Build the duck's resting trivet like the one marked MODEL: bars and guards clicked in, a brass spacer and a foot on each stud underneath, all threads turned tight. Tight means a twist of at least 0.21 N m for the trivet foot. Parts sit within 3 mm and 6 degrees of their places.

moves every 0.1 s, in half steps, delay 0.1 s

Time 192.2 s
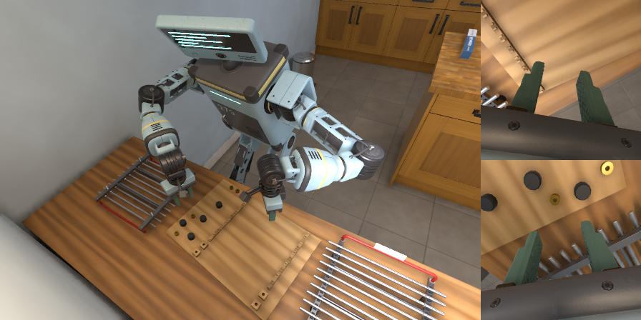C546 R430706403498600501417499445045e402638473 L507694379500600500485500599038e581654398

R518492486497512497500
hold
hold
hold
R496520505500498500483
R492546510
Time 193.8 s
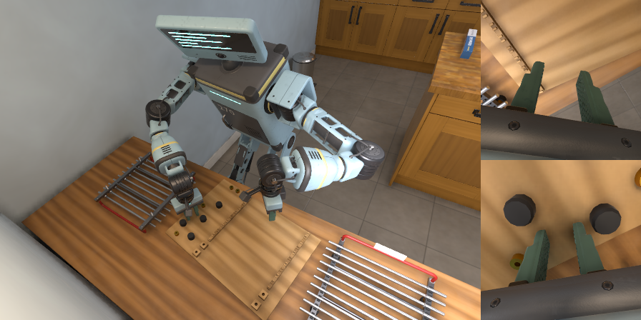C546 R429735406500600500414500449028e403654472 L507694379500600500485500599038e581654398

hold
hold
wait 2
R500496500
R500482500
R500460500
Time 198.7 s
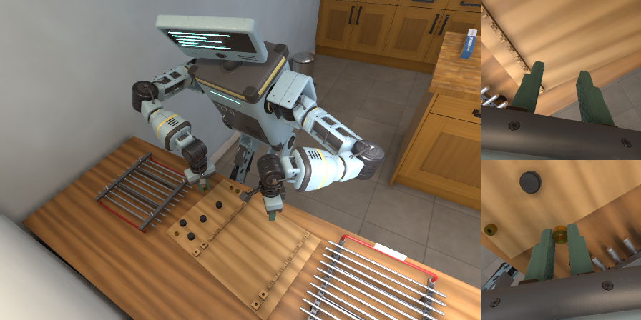C546 R443714426500600499414500449016e394635478 L507694379500600500485500599038e581654399

R431450546502476501500
R412484561501470498500
R410496562501472498500
R424502552502478501500
R447502537501486503500e466494545
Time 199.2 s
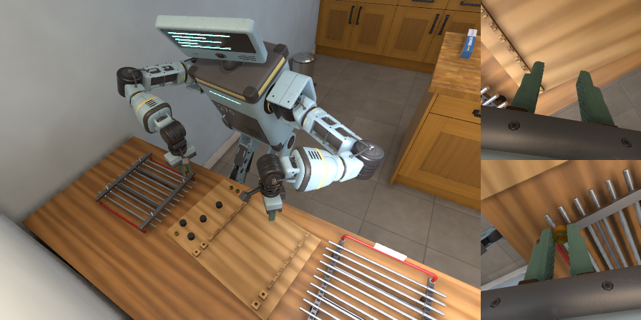C546 R423704439501600500426500432016e377628494 L507694379500600500485500599038e581654398

R470502523500492500500e480494529
hold
R497502501
hold
hold
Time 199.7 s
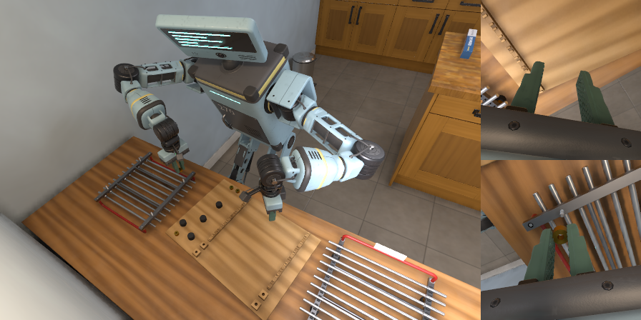C546 R417704443500600500430500429016e372627501 L507694379500600500485500599038e581654399

R498522499
R496544499
R497554501
R500548500
R500534500
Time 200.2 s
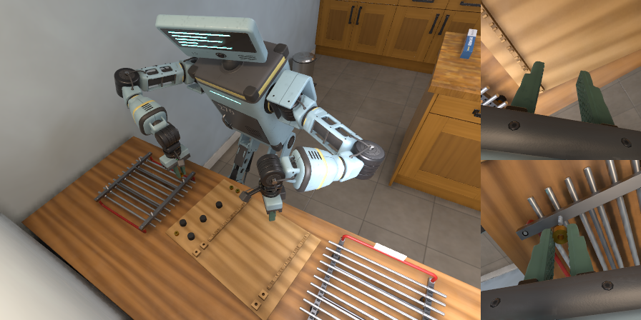C546 R417714443500600500430500429016e371632500 L507694379500600500485500599038e581654399

R500522500
R500518500
R500522500
R500526500
R500526500
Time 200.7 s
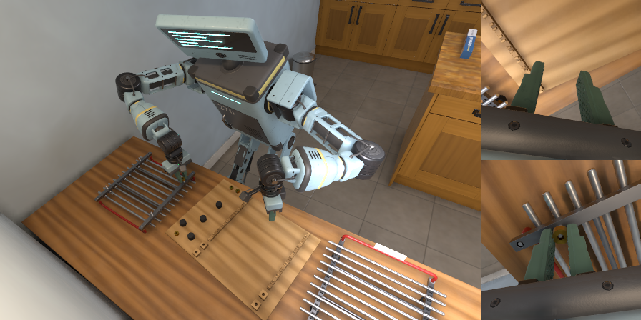C546 R417721443500600500430500429016e372637498 L507694379500600500485500599038e581654399

R500516500
hold
hold
R500502500500500500512
hold
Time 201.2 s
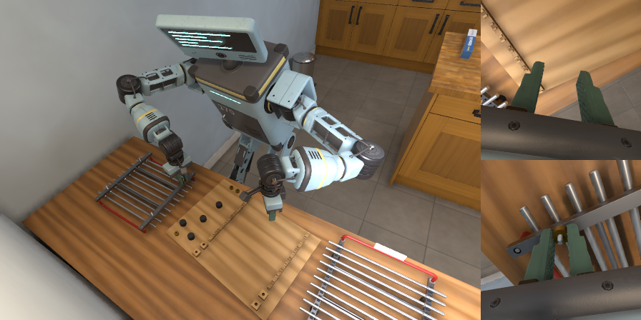C546 R417723443500600500430500429025e372638498 L507694379500600500485500599038e581654399

R500500500
hold
R500488500
R500468500
R494444489500504500500e502464505
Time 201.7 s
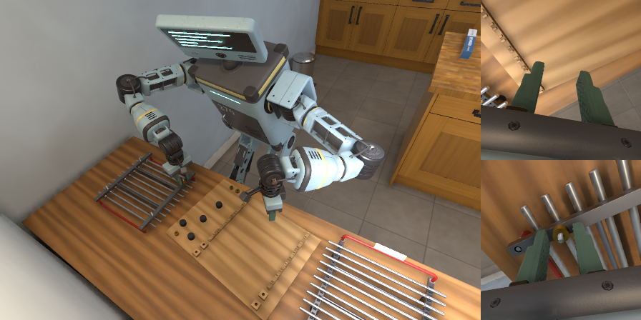C546 R417720443500600500430500429028e371637498 L507694379500600500485500599038e581654399

R481426471502510501500
R465432446502520501500
R449462420500532500500
R439484404500540500500
R434492398500540500500
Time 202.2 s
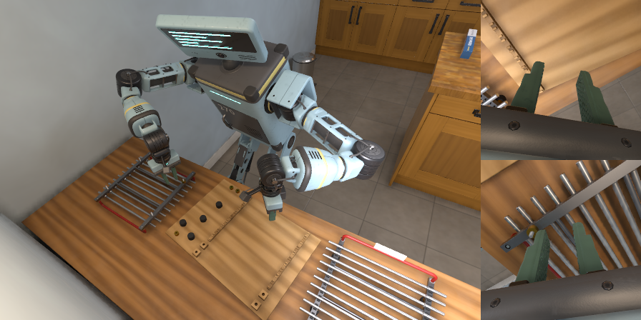C546 R408707429500600500418500443028e374631496 L507694379500600500485500599038e581654399

R439492404499536502500
R446494417499530502500
R451496426499524502500
R461498440499518502500
R473498458497514501500
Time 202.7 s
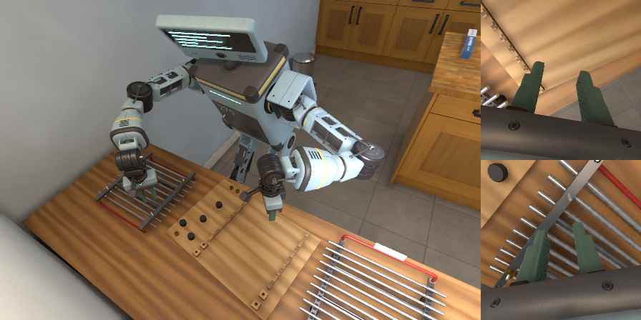C546 R392705405500600501404500471028e390640480 L507694379500600500485500599038e581654398

R485498477
R494500493499502502500
hold
hold
B500501501
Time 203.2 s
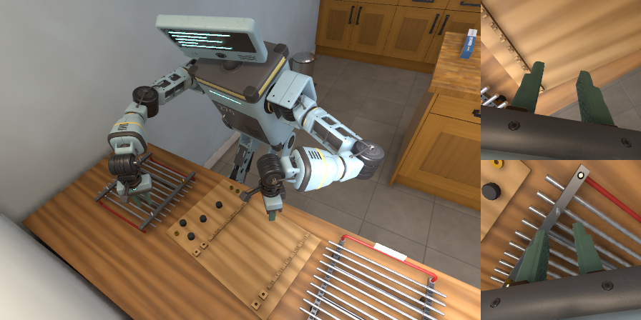C546 R390705402499600500403500474028e393641478 L507694379500600500485500599038e581654398

B499504511
B498510529
R505500498 B497516544
B497518548
B498515541
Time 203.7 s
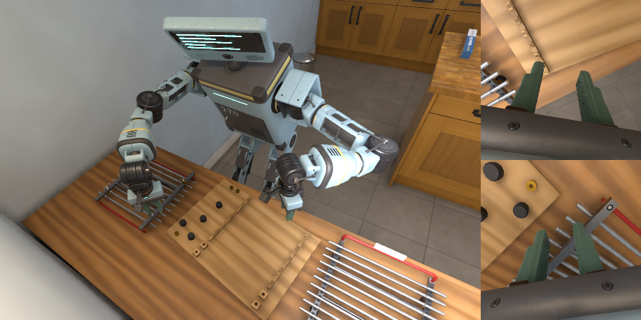C546 R410705387499600500407499463028e404641463 L529694378500600500474500596038e600654406

B499509525
hold
hold
hold
hold
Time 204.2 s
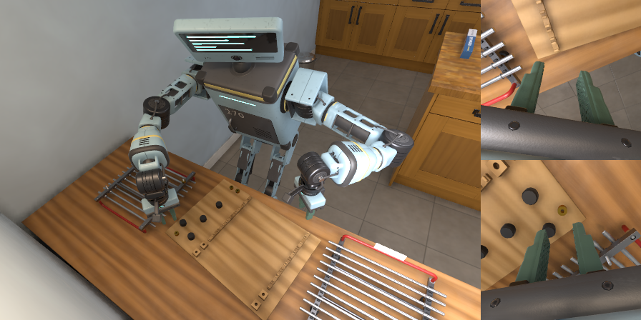C546 R416705383499600500409499459028e408641458 L536694379500600500469500595038e606654410

hold
hold
hold
R499520504
R496546509
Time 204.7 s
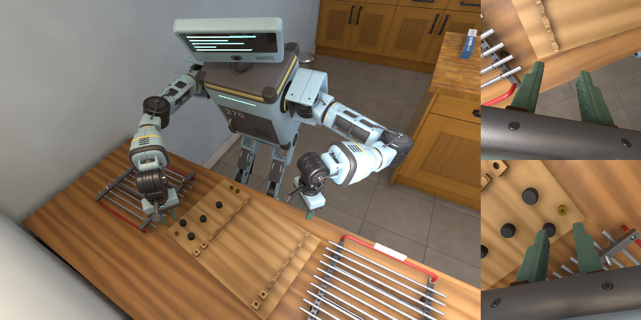C546 R417705383499600500409499459028e408641458 L536694379500600500469500595038e606654410

R492576514
R491596518
R492598514
R497584507
R501562503
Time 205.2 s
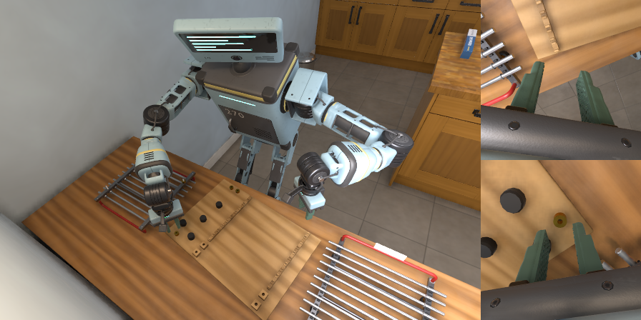C546 R415729387499600500409499459028e405654460 L536694379500600500469500595038e606654410

R500542500
R499522497
R500508500
hold
hold
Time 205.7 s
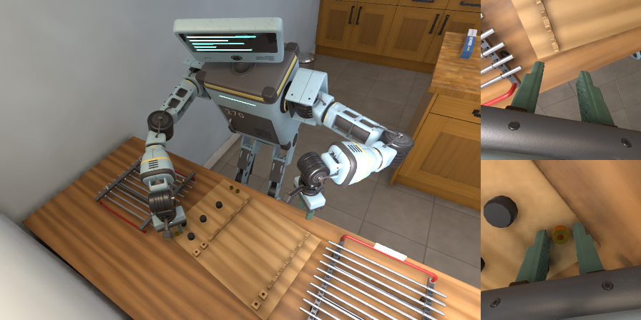C546 R415735387499600500409499459028e407658459 L536694379500600500469500595038e606654410

R500498500500500500472
hold
R501500498
R501500498
R501496498
R500480500
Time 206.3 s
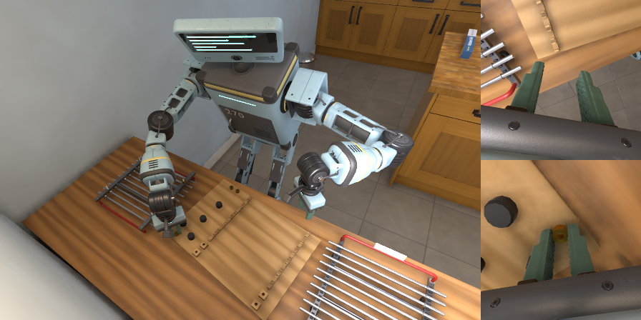C546 R415735386499600500409499459017e407657459 L536694379500600500469500595038e606654410

R500460500
R498432499
R497408501
R492394503
R483398511501502498500
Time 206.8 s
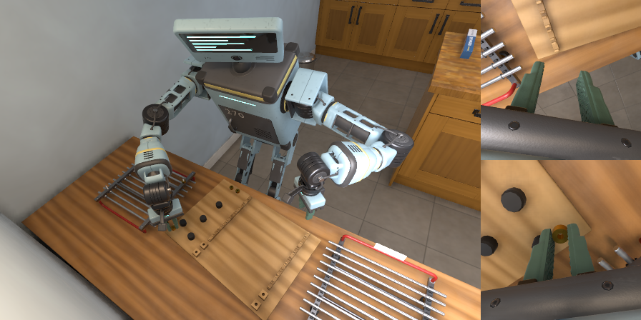C546 R415721386499600500409499459017e404649460 L536694379500600500469500595038e606654410

R454428530501508498500
R426462547500514500500e433462547
R413486554500516500500
R418498552501514498500
R437502540503510499500
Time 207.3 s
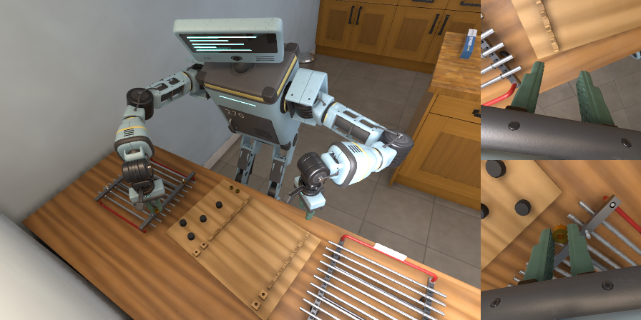C546 R398704397500600500405500469017e386637473 L536694379500600500469500595038e606654410

R458502525502506501500
R480500512
R494500504
hold
hold
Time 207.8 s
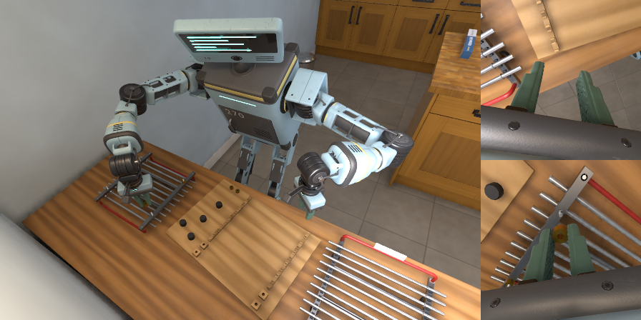C546 R391705402500600501404500473017e382636476 L536694379500600500469500595038e606654410

R500522500
R501544503
R501554503
R499550502
R500536500
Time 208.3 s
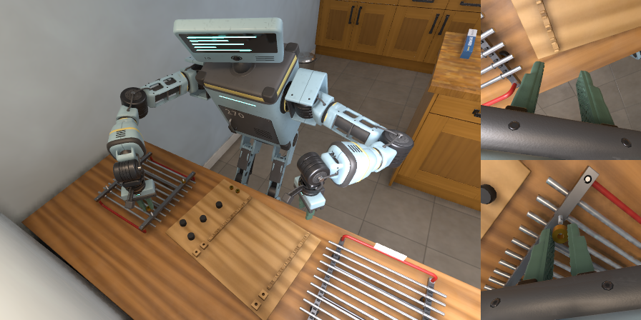C546 R391714402500600501404500473017e382640476 L536694379500600500469500595038e606654410

R500522500
R502518501
R502524501
R500528500
R500524500
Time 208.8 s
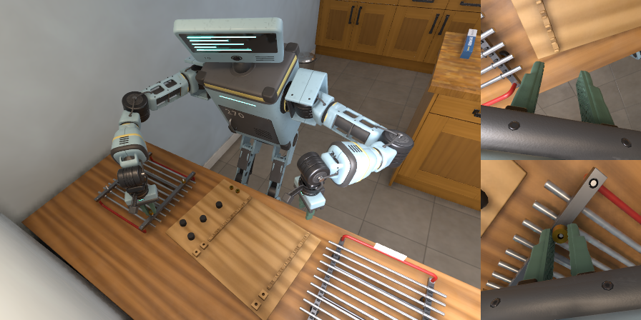C546 R391722402500600501404500472017e383646475 L536694379500600500469500595038e606654410

R500514500
hold
hold
hold
R500504500500500500511
hold
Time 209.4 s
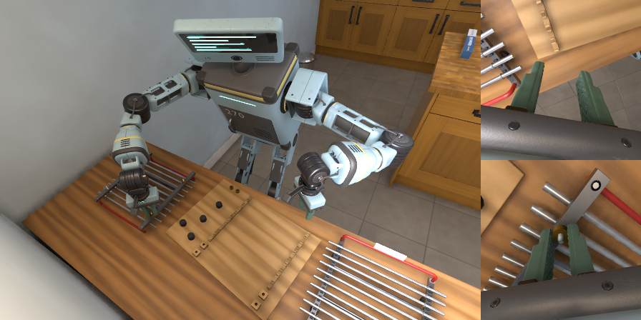C546 R391723402500600500404500472017e383646475 L536694379500600500469500595038e606654410

hold
hold
R500486500
R500466500
R511442504500496500500
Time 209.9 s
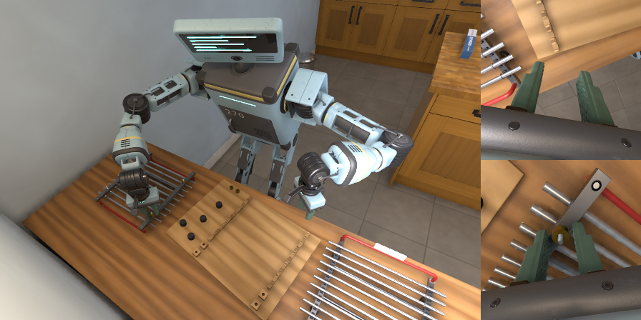C546 R391723402500600500404500472028e383646475 L536694379500600500469500595038e606654410

R531424514500490500500e492446514
R558430529500480500500
R587456542500468500500
R604480548500460500500
R607486550500456500500
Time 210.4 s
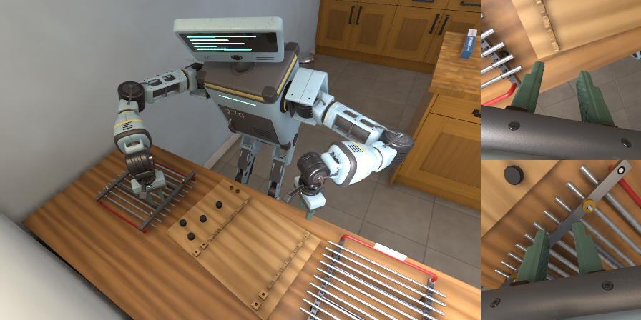C546 R403707408499600500409499458028e380635479 L537694379500600500469500595038e606654410

R609490551501454498500
R611492551503454499500
R610494553502456501500e525480480
R608496552500458500500
R609500551501462498500
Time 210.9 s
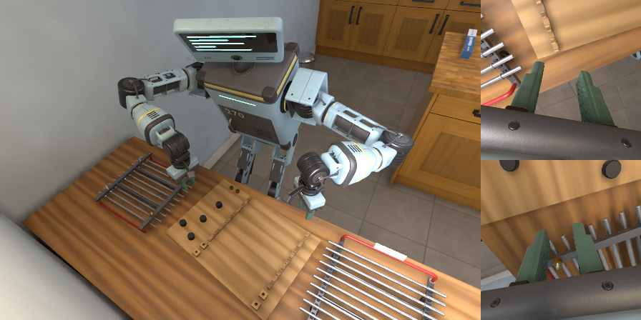C546 R436704424499600500438499422028e385629475 L536694379500600500469500595038e606654410

R609502551501464498500
R607502550501466498500
R605502549501468498500e558492460
R589504543500472500500
R563504531500480500500
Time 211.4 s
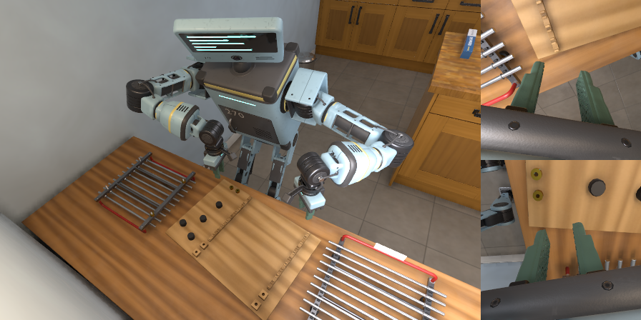C546 R463704436500600500464500407028e396628467 L536694379500600500469500595038e606654410

R536502518501488498500
R515500506
hold
R498500499500500500500
R498500499
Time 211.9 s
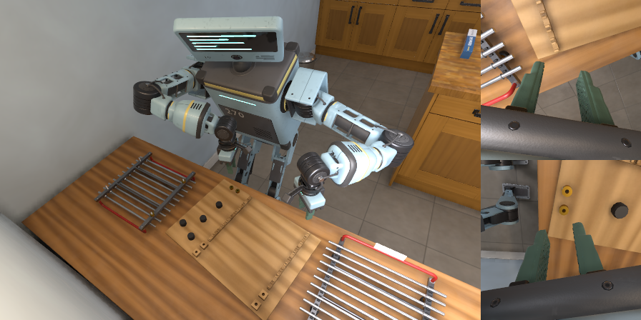C546 R472704441500600500474500403028e402628463 L536694379500600500469500595038e606654410

hold
R500504500
R496520500
R491544501
R487574501
R482596502
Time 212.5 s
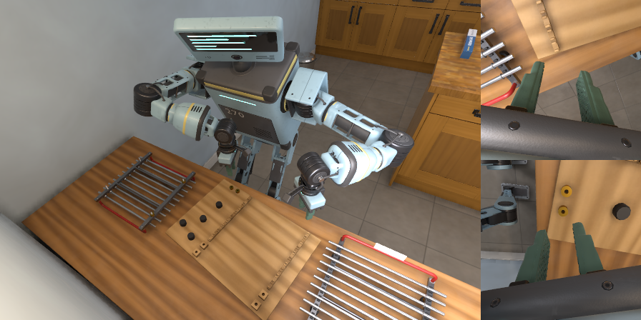C546 R471711441500600500474500403028e401633463 L536694379500600500469500595038e606654410

R487596501
R494582500e508546490
R498562499
R500542500
R500520500
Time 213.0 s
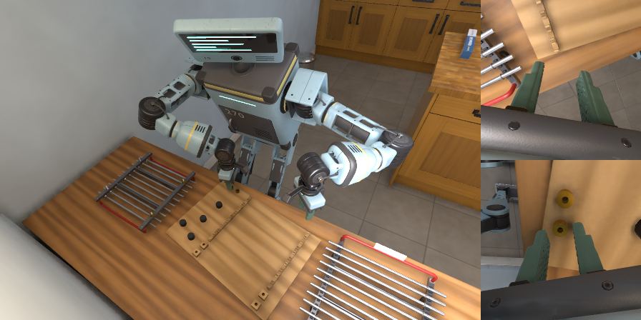C546 R468732441500600500474500403028e402644461 L536694379500600500469500595038e606654410

R499508502
R500500500
hold
R500498500500500500472
R500500500
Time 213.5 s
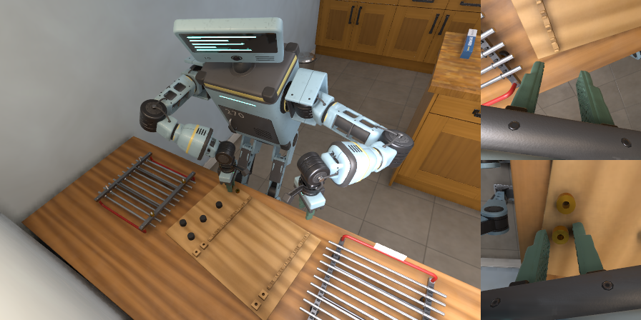C546 R468735441500600500474500403028e403646461 L536694379500600500469500595038e606654410

R501500498
hold
R502496501
R502478501
R500452500
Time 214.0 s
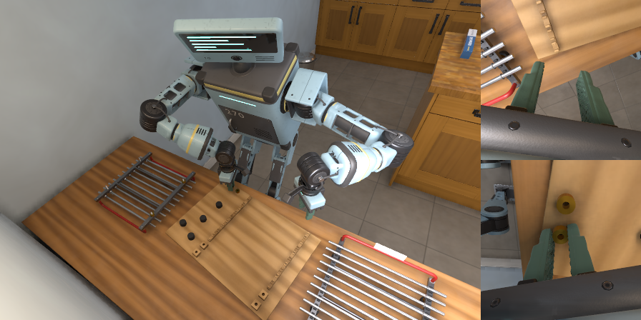C546 R469733441500600500474500403017e402645461 L536694379500600500469500595038e606654410

R498420499502500501500
R496398500502502501500e485436516
R477392508500506500500e471428530
R452402518500512500500e452434546
R421434527502524501500
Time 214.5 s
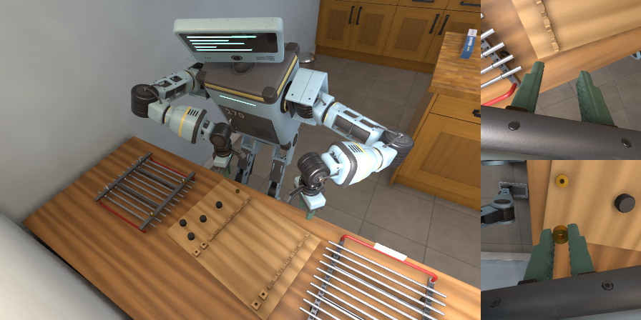C546 R465710442500600499471500404017e398631465 L537694379500600500469500595038e606654410

R398468536502536501500
R385488542502540501500
R384496541500540500500e416496601
R385500542500544500500e424498608
R385500542502546501500e436500610
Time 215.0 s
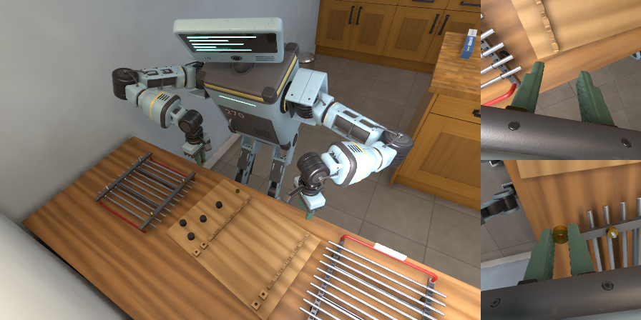C546 R433703453501600500437500423017e372625493 L536694379500600500469500595038e606654410

R385500542502544501500
R385500542499540502500
R385502542499538502500
R385502542502538501500
R384502539502536501500e484524608
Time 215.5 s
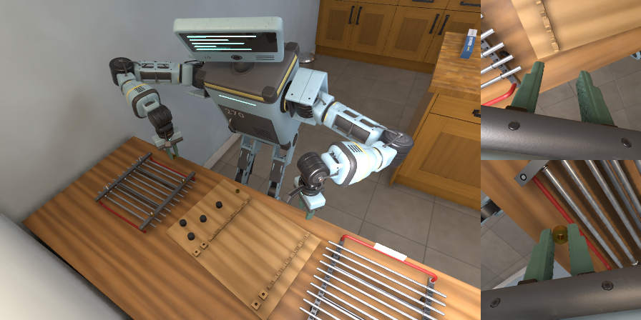C546 R402703465501600500412501452017e360631526 L536694379500600500469500595038e606654410

R384502539501534503500e494522599
R384502541501532503500e501522592
R387506542502532501500e503530581
R391502539499530502500e508526569
R396502537499528502500e509520555
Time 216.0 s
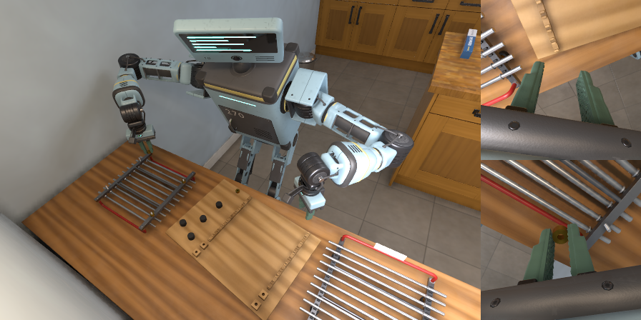C546 R371704476501600500402501482017e360638551 L536694379500600500469500595038e606654410

R418502529500522500500e506514534
R446502518502516501500
R474500507
R493500502499502502500
R500500500
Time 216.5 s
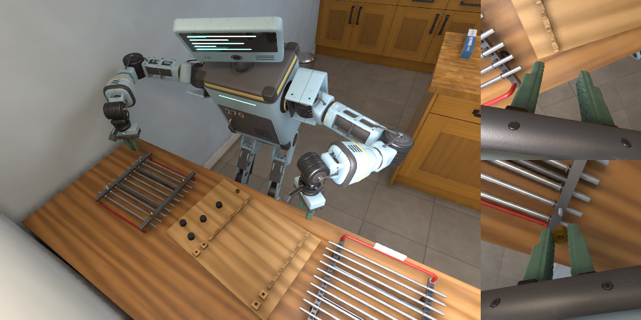C546 R358705480500600500400500494017e361640556 L536694379500600500469500595038e606654410

hold
R500504500
R501522498
R503542499
R502550501
